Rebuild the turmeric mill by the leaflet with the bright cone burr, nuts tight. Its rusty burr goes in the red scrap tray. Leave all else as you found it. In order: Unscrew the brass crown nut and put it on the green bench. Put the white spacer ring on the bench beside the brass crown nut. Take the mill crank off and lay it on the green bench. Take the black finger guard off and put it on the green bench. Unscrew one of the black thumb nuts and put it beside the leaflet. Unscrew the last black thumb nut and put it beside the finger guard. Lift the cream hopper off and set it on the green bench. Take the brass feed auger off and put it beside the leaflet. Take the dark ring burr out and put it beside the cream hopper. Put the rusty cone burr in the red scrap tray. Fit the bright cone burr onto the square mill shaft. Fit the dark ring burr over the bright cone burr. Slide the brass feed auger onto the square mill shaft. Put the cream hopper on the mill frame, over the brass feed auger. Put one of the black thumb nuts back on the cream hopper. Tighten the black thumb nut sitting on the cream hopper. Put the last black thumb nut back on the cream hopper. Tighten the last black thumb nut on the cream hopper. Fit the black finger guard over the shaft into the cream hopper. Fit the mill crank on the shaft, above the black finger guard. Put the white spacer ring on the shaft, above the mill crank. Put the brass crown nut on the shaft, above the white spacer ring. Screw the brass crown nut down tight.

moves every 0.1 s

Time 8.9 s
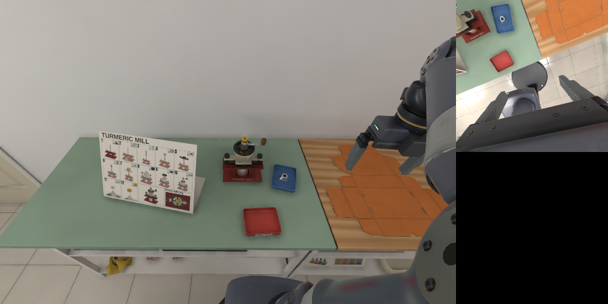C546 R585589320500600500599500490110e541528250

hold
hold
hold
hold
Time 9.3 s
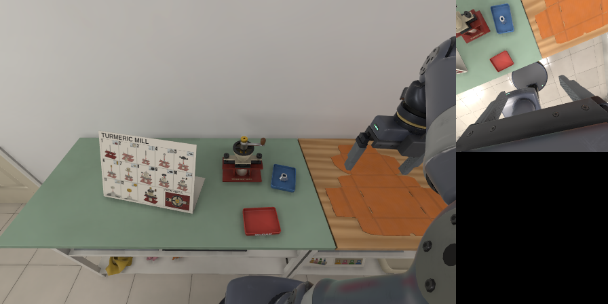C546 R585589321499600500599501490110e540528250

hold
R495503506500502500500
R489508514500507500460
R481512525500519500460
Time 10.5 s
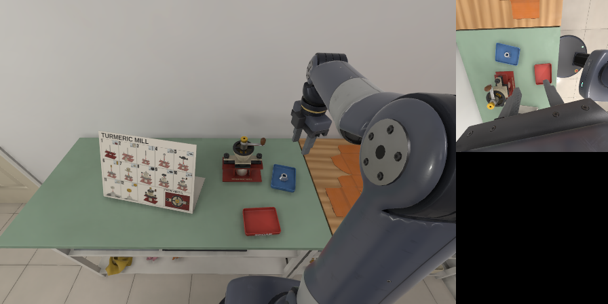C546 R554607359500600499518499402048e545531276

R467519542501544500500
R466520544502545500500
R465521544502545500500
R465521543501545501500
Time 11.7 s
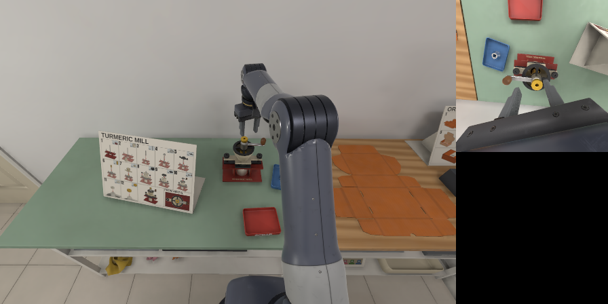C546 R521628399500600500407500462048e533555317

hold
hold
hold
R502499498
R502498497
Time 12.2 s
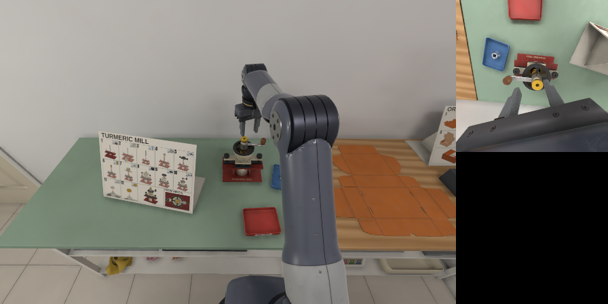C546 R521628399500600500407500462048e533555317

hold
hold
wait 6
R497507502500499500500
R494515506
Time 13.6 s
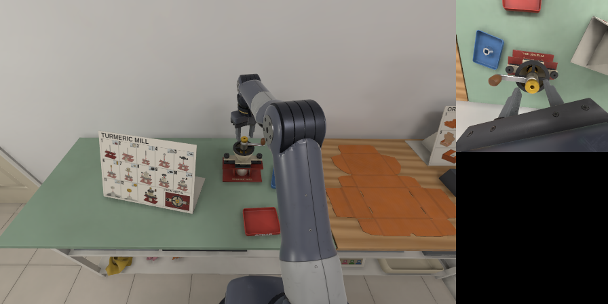C546 R517639403499600500409499460048e531560322

R500508499
hold
hold
R501499499500500500467
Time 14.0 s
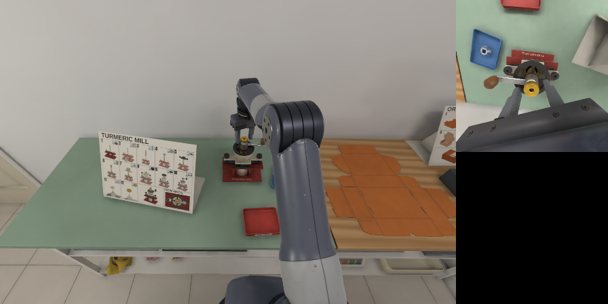C546 R517641403499600500408499460048e531561322

hold
hold
hold
hold
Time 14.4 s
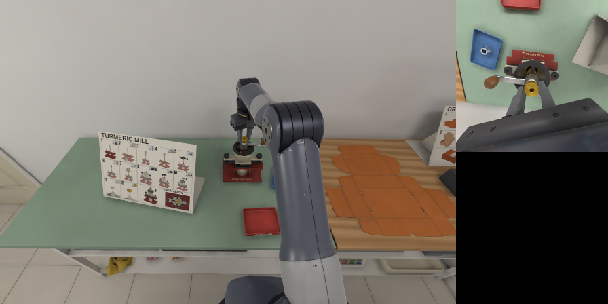C546 R517641403499600500408499460029e531561322

hold
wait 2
R501499498500475500500
R501499498500450500500
R501499499500442500500
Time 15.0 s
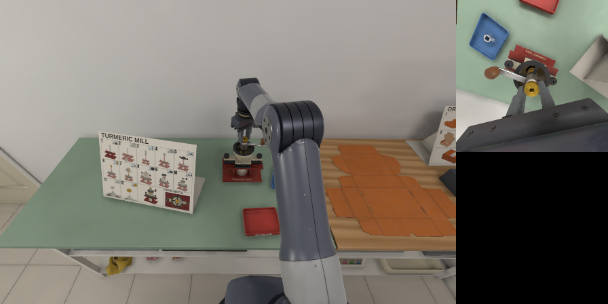C546 R517641403499600500429499430029e531561322

R501499499500441500500
R502499499501442500500
R502499499501442500500
R502499500501442499500
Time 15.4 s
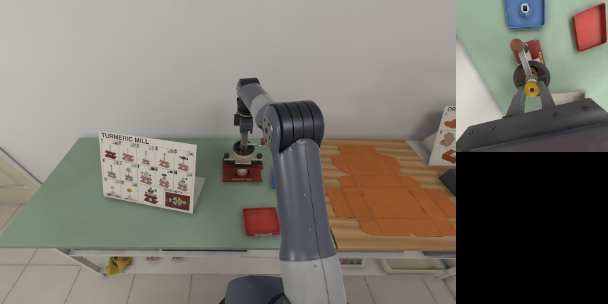C546 R517641402499600500510500400029e531561322

R502499500501441499500
R502499500501441500500
R501499500501441500500
R501499501501442500500
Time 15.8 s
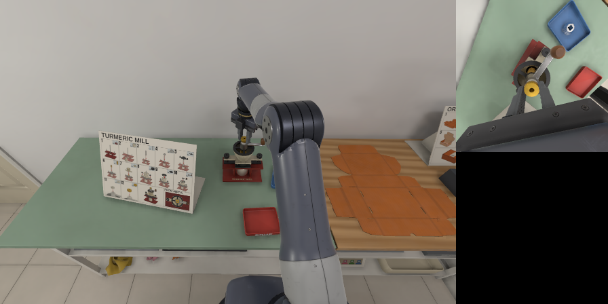C546 R517641402499600500577500436029e531561323

R501499501501441500500
R501499501501441500500
R501499501501442500500
R500499501501442500500
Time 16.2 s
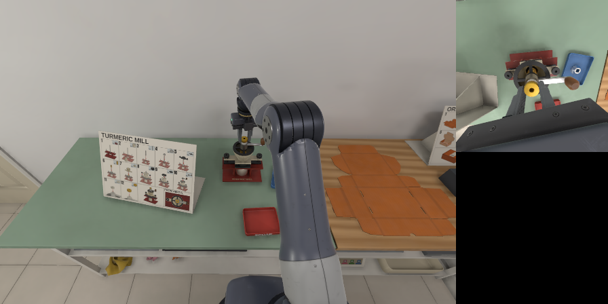C546 R517641402499600499598501520029e531561323

R500499501501441500500
R500499501501441500500
R500499501501442500500
R499499501501442500500
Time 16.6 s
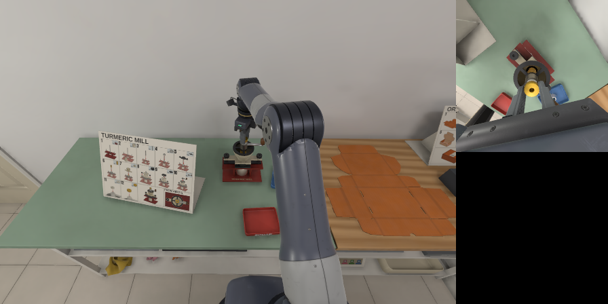C546 R518641402500600499536501593029e531561323

R499499500501442500500
R499499500501441500500
R499499500501441500500
R499499499501441500500
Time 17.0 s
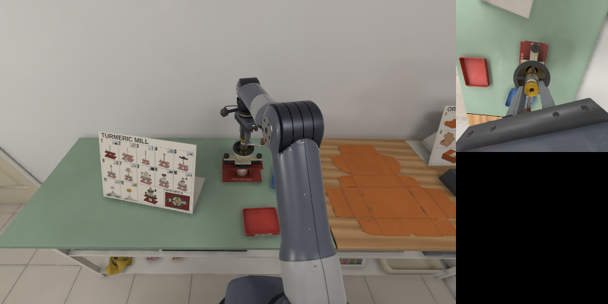C546 R518641403500600500449500586029e531561322

R499499499500442500500
R499499499500442500500
R500499499500446501500
R500499498500467500500
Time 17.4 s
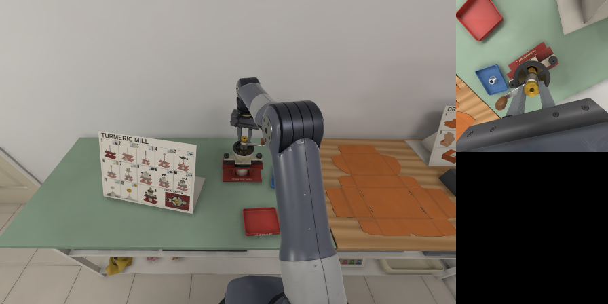C546 R517641403499600500402500518029e531561322

R500499498500488500500
hold
hold
R500499498500501500510
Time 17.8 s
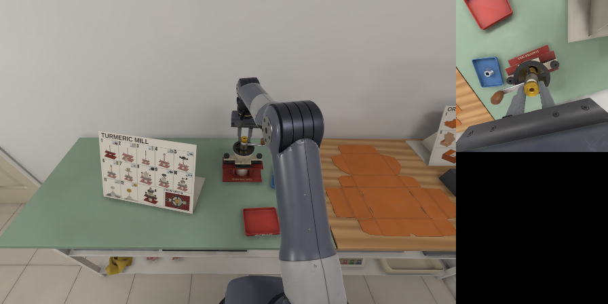C546 R517641403500600500400500507029e531561322

R500499498500501500509
hold
hold
R501499500500504501500
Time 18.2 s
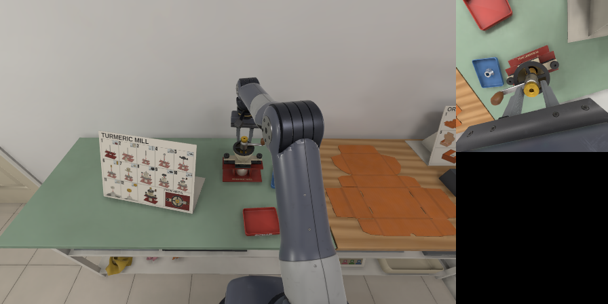C546 R517641403500600500400500507038e531561322

R501499499500525501500
R501499499500547500500
R501499499500557500500
R501500499500558500500
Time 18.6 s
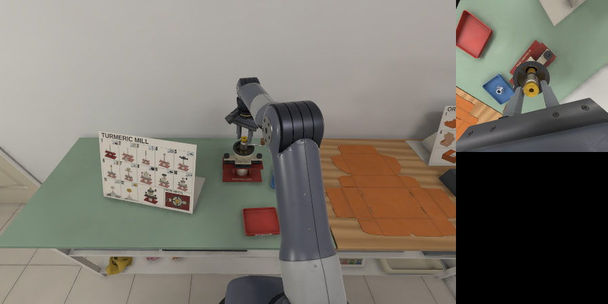C546 R517641403499600500422499562038e531561323

R501499498500557500500
R500499498500559500500
R500499499500559501500
R501499499500558501500
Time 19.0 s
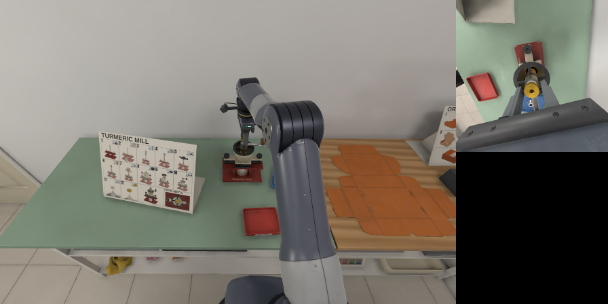C546 R517641403499600500499500600038e531561322

R501499499500558500500
R501499499500558500500
R501499498500558500500
R501499498500559501500
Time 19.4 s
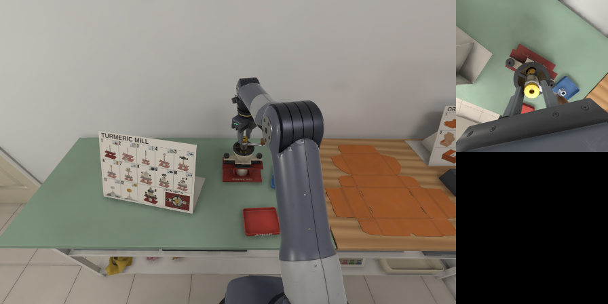C546 R517641403500600500577500564038e531561322

R500499499500558501500
R501499499500559500500
R501499499500558500500
R501499498500559501500
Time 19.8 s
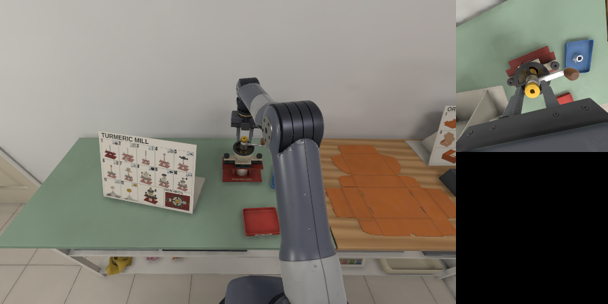C546 R517641403500600500598500481038e531561322

R501499499500558501500
R501499499500558500500
R500499499500559500500
R500499498500559501500
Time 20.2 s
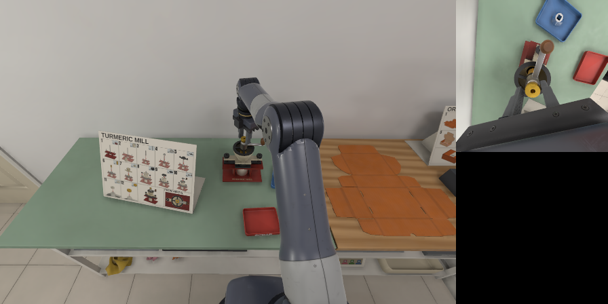C546 R517641403500600500546500411038e531561323

R501499498500558501500
R501499499500558500500
R501499499500559500500
R501499499500559500500
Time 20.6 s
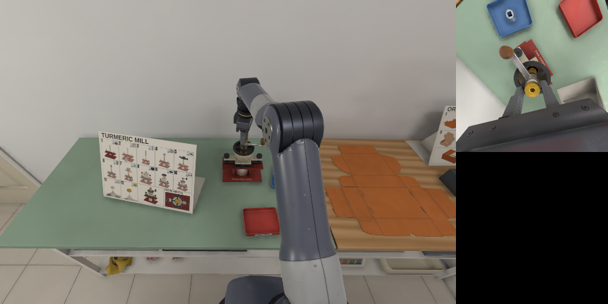C546 R517641403499600500460500408038e531561323

R501498499500558500500
R500499499500553500477
R500499498501534500500
hold
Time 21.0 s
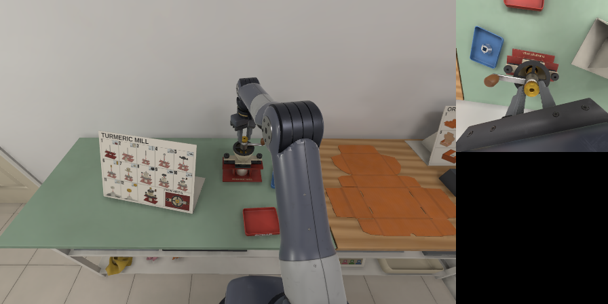C546 R517641403500600500409500459029e531561322

hold
R501499498500496500500
R501499498500475500500
R501499498500452500500
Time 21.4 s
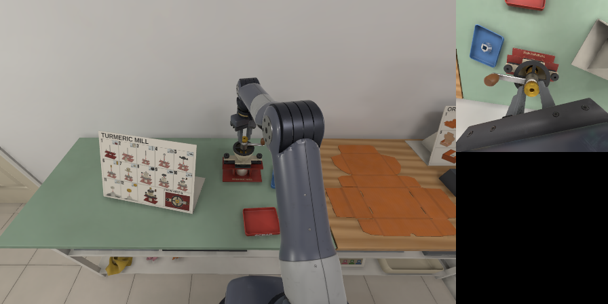C546 R517641403499600501415500447029e531560322

R501499499500442500500
R501499499500442499500
R502499499500442499500
R502499499500442500500
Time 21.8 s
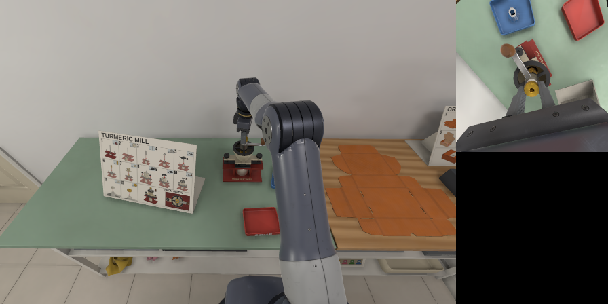C546 R517641403499600500488500401029e531561323

R502499500500441500500
R502499500501442499500
R502499500501442500500
R501499500501441500500
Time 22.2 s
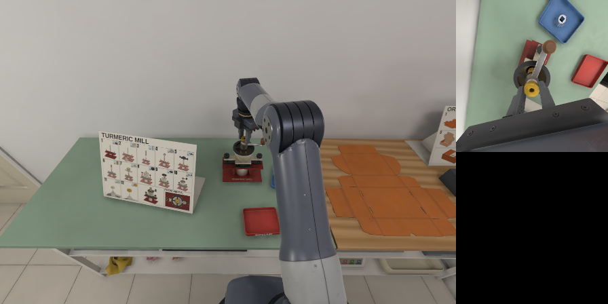C546 R517641402499600500570500428029e531561322

R501499501501442500500
R501499501501440500500
R501499501501441500500
R501499501501442500500
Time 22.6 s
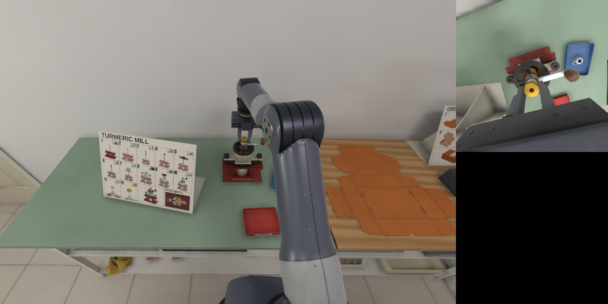C546 R517641402499600499600501510029e531561323

R500499501501442500500
R500499501501442500500
R500499501501441500500
R500499501501442500500
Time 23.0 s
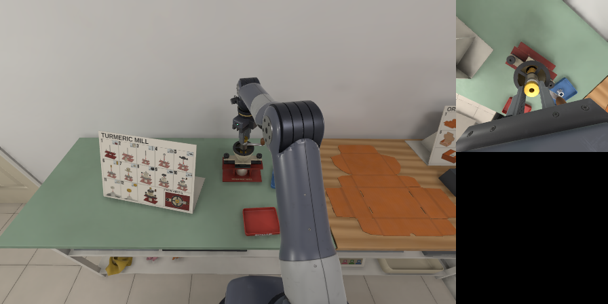C546 R517641402500600499555501584029e531561323

R499499501501442500500
R499499500501442500500
R499499500501442500500
R499499500501442500500
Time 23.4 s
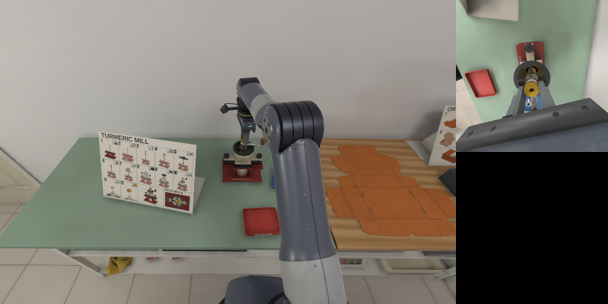C546 R518641403500600500470500595029e531561323

R499499499501441500500
R499499499501442500500
R499499499500442501500
R500499499500445501500
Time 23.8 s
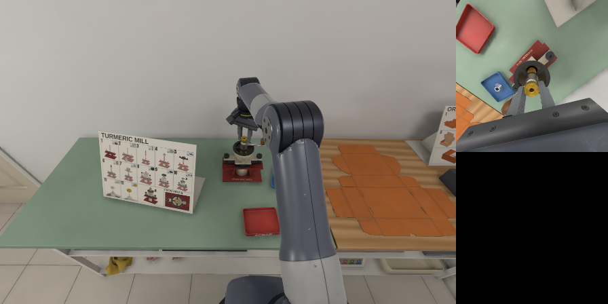C546 R517641403500600500407500536029e531561322

R500499499500467500500
R500499498500488500500
hold
hold
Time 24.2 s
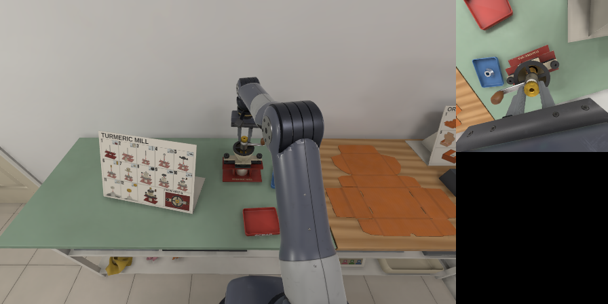C546 R517641403500600500400500507029e531561322

R500499498500500501510
R500499498500500501509
hold
hold
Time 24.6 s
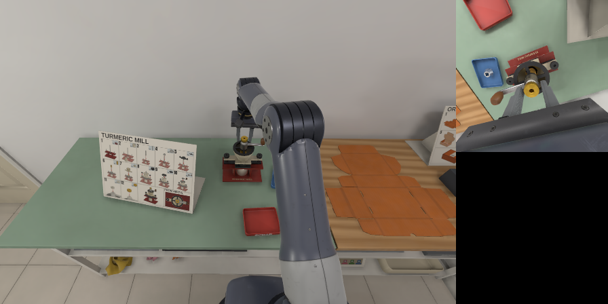C546 R517641403499600500400499507038e531561322

R501499499500505500500
R501499499500525500500
R501499499500547500500
R501499499500557500500
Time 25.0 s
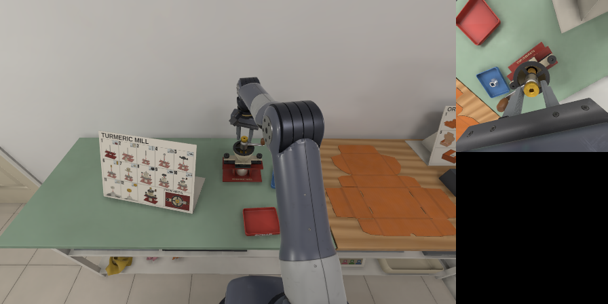C546 R517641403499600500410499543038e531561322

R501499499500558500500
R501499499500558500500
R500499499500558500500
R500499498500559500500
